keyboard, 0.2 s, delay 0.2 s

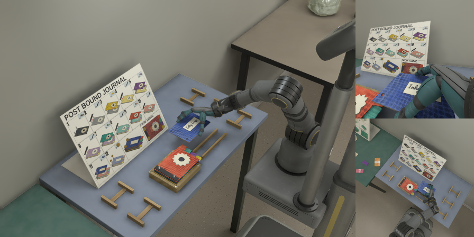R 85 1186 1358, -52 65 -55, -78 -9 62, 81, tips 13 -15 100, 18 89 104, 3 95 102. Base. Camera 1264, 2 64 76, 100 -4 0

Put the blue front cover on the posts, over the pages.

> a13 f1 s45 k1 j1
